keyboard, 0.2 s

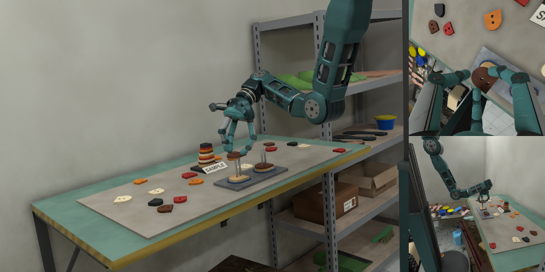R 57 285 1187, -29 93 -24, 72 38 58, 43, tips 0 -23 151, 29 17 153, -29 17 153. Base. Camera 409, -2 20 98, 99 11 0

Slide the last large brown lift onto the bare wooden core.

> f6 x15
